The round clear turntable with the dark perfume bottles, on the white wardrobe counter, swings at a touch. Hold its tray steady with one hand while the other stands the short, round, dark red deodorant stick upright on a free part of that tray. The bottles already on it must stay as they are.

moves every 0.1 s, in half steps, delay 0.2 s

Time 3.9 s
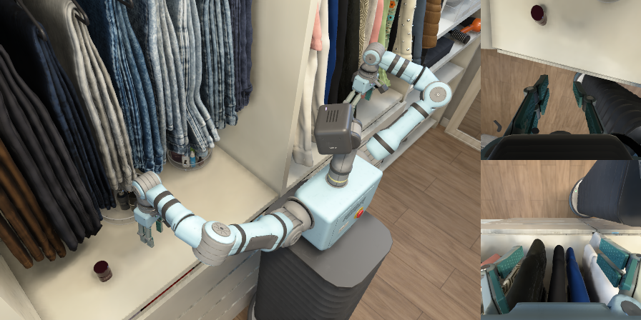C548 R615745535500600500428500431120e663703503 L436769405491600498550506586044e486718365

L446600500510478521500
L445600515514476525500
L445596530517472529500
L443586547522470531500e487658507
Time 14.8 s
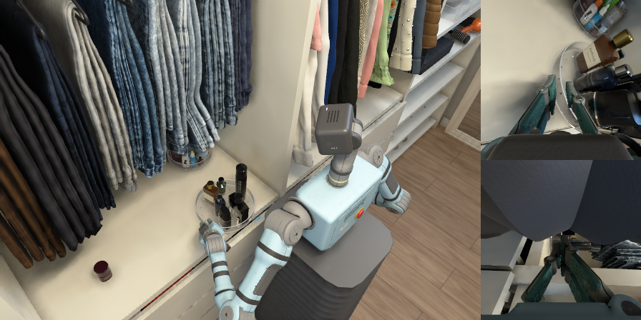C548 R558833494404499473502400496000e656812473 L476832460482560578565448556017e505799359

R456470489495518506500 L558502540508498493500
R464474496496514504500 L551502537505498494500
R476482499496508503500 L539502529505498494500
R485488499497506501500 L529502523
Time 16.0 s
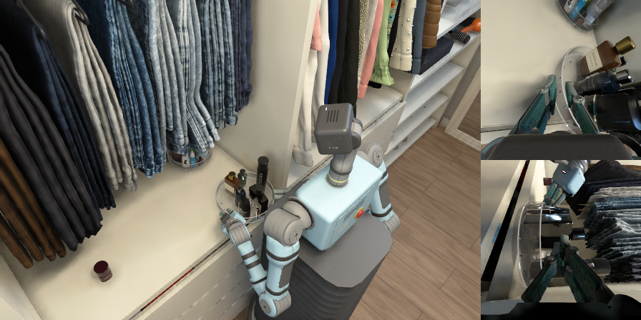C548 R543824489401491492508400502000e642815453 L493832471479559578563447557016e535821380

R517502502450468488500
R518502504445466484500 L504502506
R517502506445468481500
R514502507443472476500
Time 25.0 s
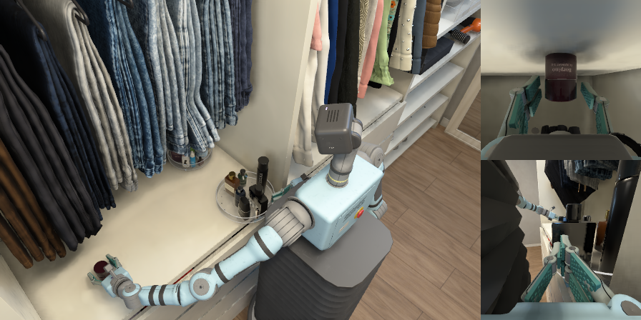C548 R542827488411496455455500589000e637822473 L383831411433541562433500426068e479789379

L500498500500500500490
L502498501500500500490
L502500501500500500490
hold
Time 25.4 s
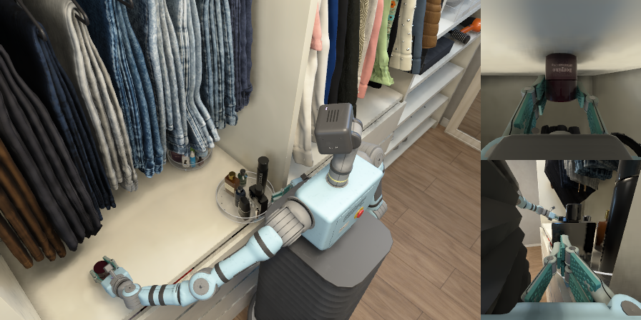C548 R542827488411496455455500589000e637822473 L383831411433541562433500426049e479789379

hold
hold
hold
L503482499
L510464503500504500500
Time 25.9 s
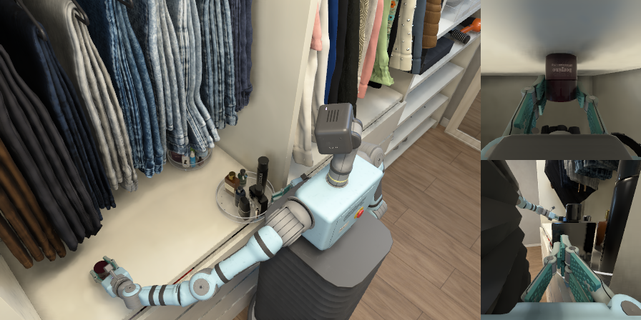C548 R542827488411496455455500589000e637822473 L383831411433541562433500426049e479789378

L534452526499518497500
L562452551501534494500
L582462568500546491500
L589472573500552491500
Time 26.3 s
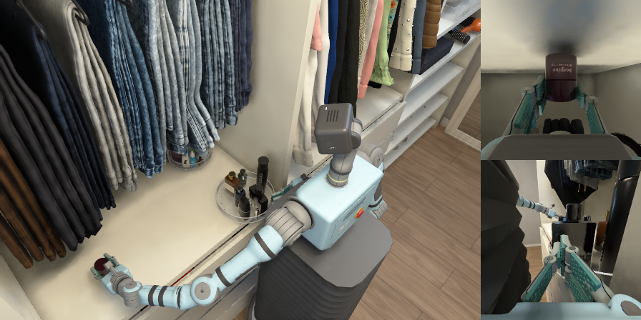C548 R542827488411496455455500589000e637822473 L387824414438542566428501431049e482785369

L593480573500556491500
L594482572502556492500
L595484570504554493500
L595486570504552496500
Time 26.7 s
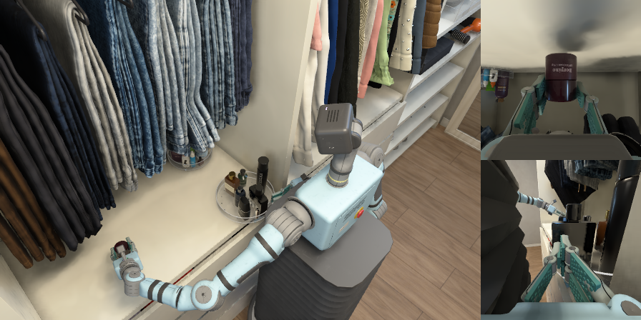C548 R542827488411496455455500589000e637822473 L403819427462546581410505456049e482782367

L596486568506552496500
L594488567508552497500
L596488568508552497500
L595490565507550499500
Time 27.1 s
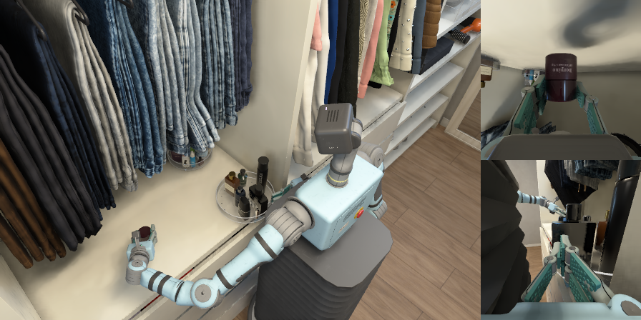C548 R542827488411496455455500589000e637822473 L424817443499544590401509495049e481787372

L597492566509550500500
L597494566512548499500
L597494566512548499500
L596492564512548499500
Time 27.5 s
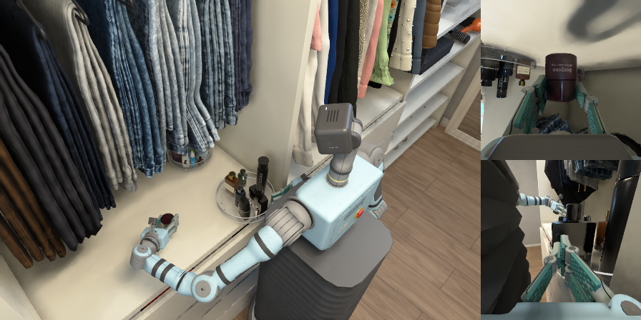C548 R542827488411496455455500589000e637822473 L444815456530539587405509528049e481794382

L597492562509548500500
L599494561507548504500
L600496559504550509500
L597498557503548513500
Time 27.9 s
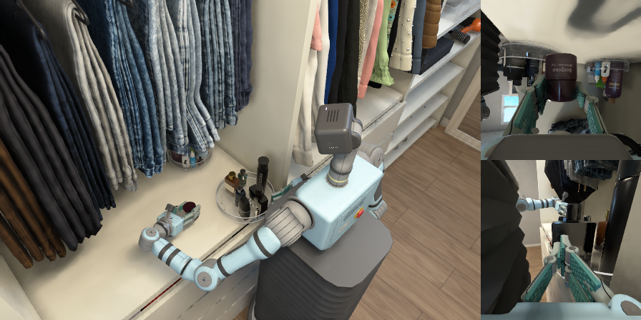C548 R542827488411496455455500589000e637822473 L461815467553534577416507554049e482800393

L588500553500540513500
L576504549496528512500
L560504541498514508500
L546504532501506503500
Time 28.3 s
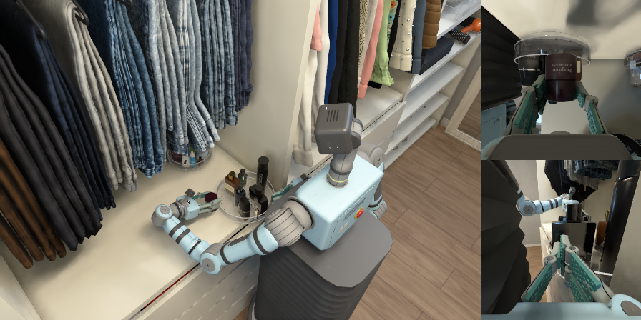C548 R542827488411496455455500589000e637822473 L482815480573539556439500579049e487806413

L533502523
L523500516501500498500
L512500508
hold
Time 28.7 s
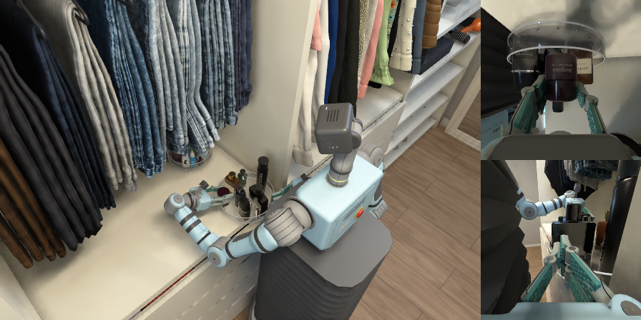C548 R542827488411496455455500589000e637822473 L490816485574541553442499582049e491809417

hold
hold
L501500503
L504502506
L505506507
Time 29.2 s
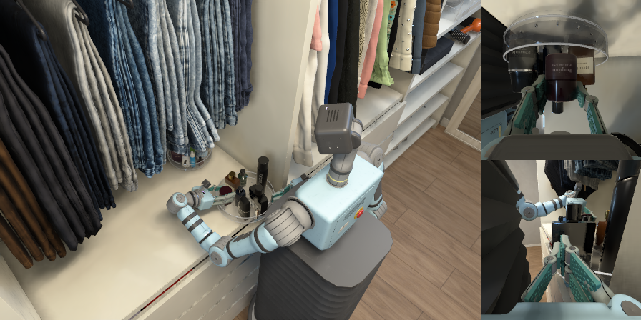C548 R542827488411496455455500589000e637822473 L491816486574541553442500581049e492810417

L504508504
L502510501
L500512500
L500512500
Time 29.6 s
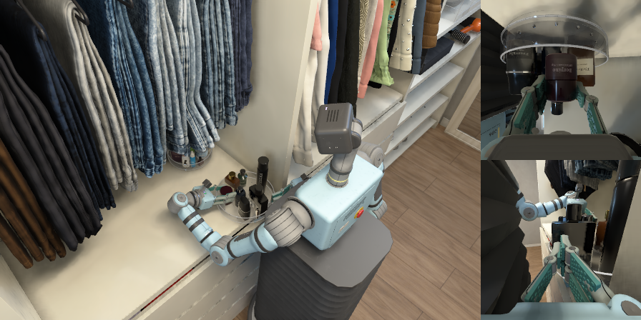C548 R542827488411496455455500589000e637822473 L492818488574541553442500581049e493810418

L500510500
L500510500
L500512500
L502512501
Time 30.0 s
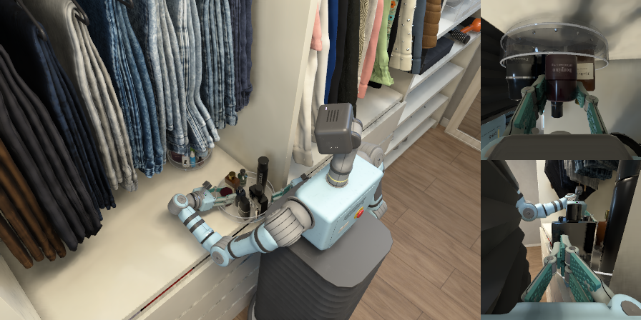C548 R542827488411496455455500589000e637822473 L492820488574541553442500581049e493811418

L500512500
L501512498
L501512498
L500510500
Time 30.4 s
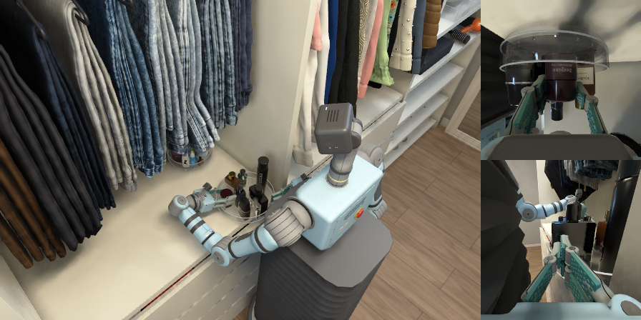C548 R542827488411496455455500589000e637822473 L492823488574541553442500581049e494811418

L500510500
L500512500
L500512500
L500510500
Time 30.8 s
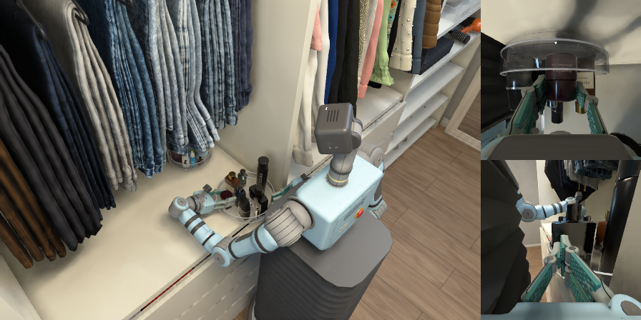C548 R542827488411496455455500589000e637822473 L492825487574541553442500581049e495811418

L500506500
L500506500
L500504500
R500500500500500500500 L500500500
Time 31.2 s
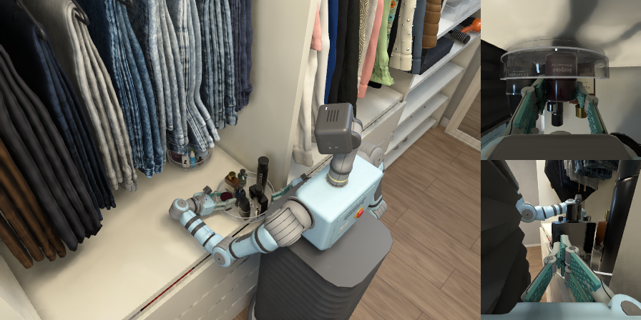C548 R542827488411496455455500589000e637822473 L492827487574541553442500581049e495812418

hold
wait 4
L500500500500500500514
R500502500 L498498499
R500502500501500498500 L490484493
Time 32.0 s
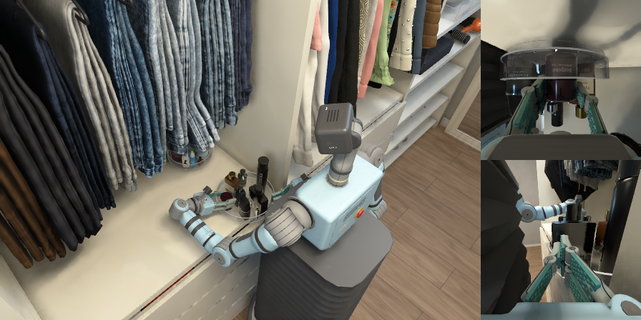C548 R542827488411496455455500589000e637822473 L492827487574541553442500581049e495812418

L479468485502500501500
L462454470505502507500
L452450458511502519500
L462466461521504535500
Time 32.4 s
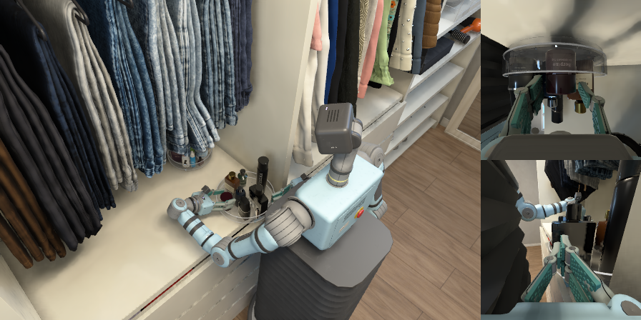C548 R542827488411497455455499589000e637822473 L489823485574541553442499581063e491809416

L481488470529508546500
L496502478531512554500
L501506480530512555500
L504506482528512556500
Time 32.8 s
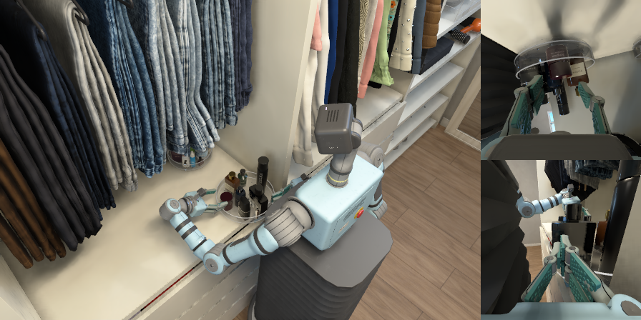C548 R542827488411497455455499589000e637822473 L483817478564551558449471581063e488808405

L505506480526514555500
L507506481523516556500
L507508481523516556500
L509508482521516555500
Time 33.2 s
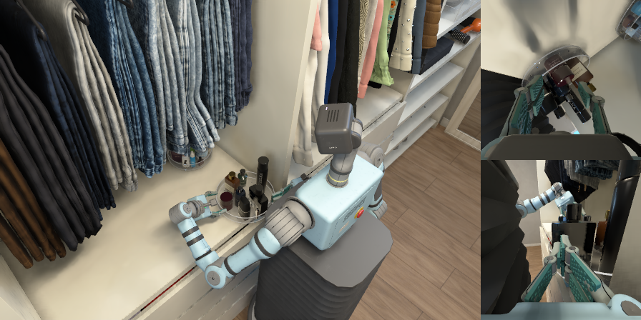C548 R542827488411497455455499589000e637822473 L483819474545562564475440576063e491808392

L511508483521518557500
L512508486521518557500
L512510486520518555500
L512512486519518556500
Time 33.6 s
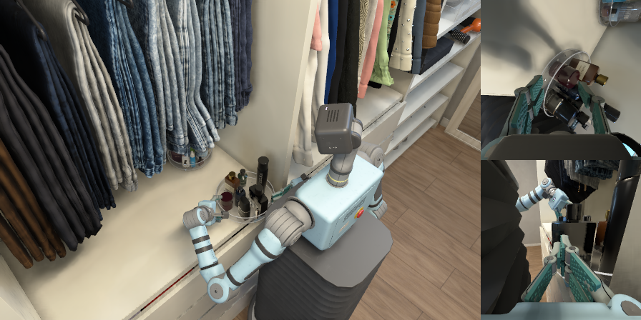C548 R542827488411497455455499589000e637822473 L485820471529567569507427568063e493807382

L511512487518518558500
L513514491518516558500
L516516495519514556500
L519526503513500545500
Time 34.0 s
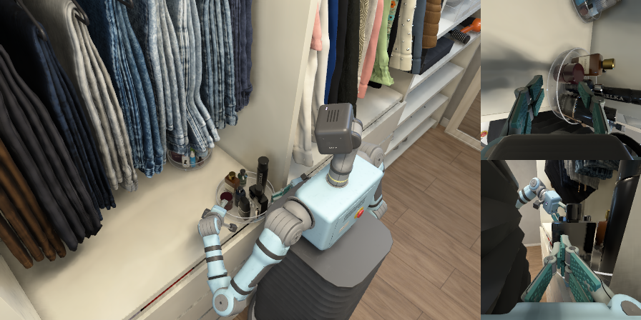C548 R542827488411497455455499589000e637822473 L487822468511565575545429554063e498804370

L518534509505486530500
L516534513502480514500
L513528513499482502500
L510524512499486497500
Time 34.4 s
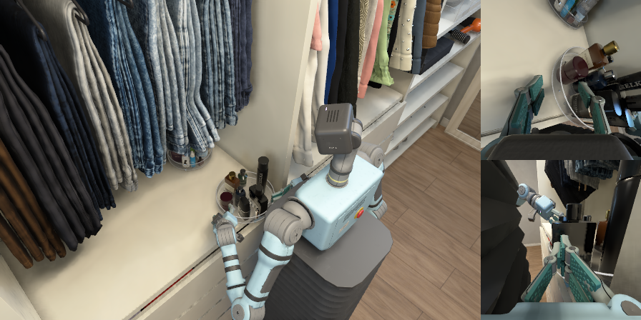C548 R542827488411497455455499589000e636822473 L491828469489558581567444549063e521815370

L509518509498490499500
L505510503
hold
hold
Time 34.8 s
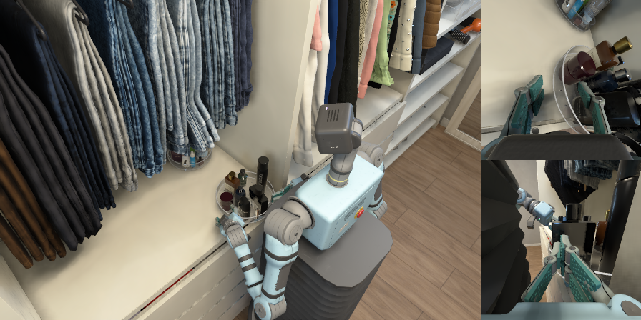C548 R542827488411497455455499589000e637822473 L493832471482558580563444554063e531819375

hold
L499500502500500500460
L499500502500500500460
L500500500500500500460
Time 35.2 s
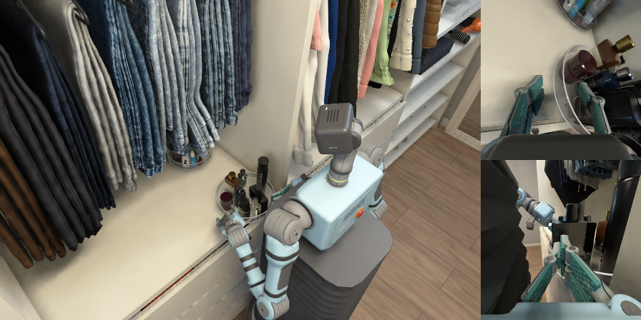C548 R542827488411497455455499589000e637822473 L493833471482558579562444555062e533819376

L500500500500500500460
L500500500500500500475
hold
hold
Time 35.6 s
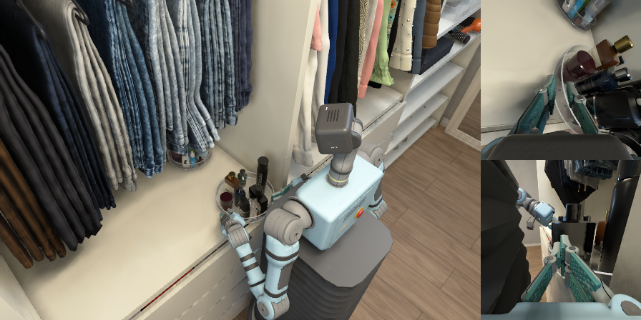C548 R542827488411497455455499589000e636822473 L494832471481558579563445555019e533820377

hold
R502494501498500504500
R507486504496500507500
R520490510496500509500
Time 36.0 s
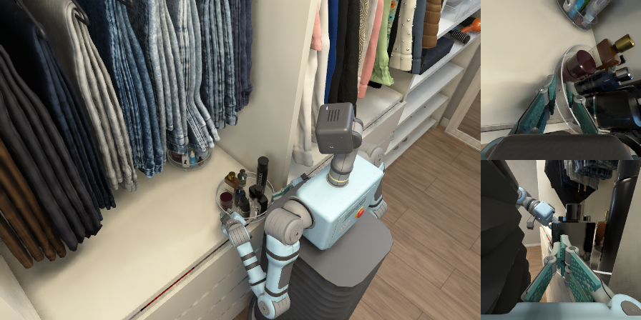C548 R542827488411497455455499589000e637822473 L494832471481559579563446556018e533820377

R530498515496500509500
R534510517496500507500 L490504497504504496500
R532518516497502505500 L477502497504508496500
R529526514 L460502496504510496500
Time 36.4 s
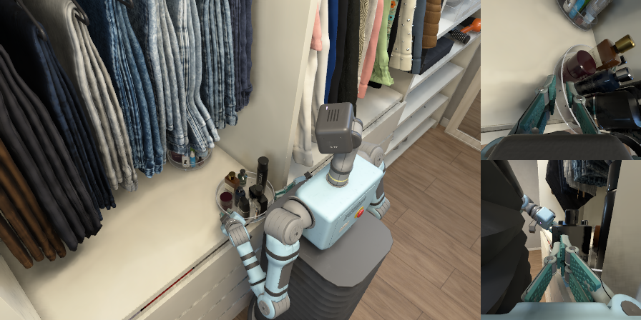C548 R547825491411490455455499589000e642820477 L493832471481559579563446556018e532820377

R525528513 L447502494504512497500
R525528513 L436502495502516496500
R523526512 L428502493502516496500
R520522510 L422502490501516498500
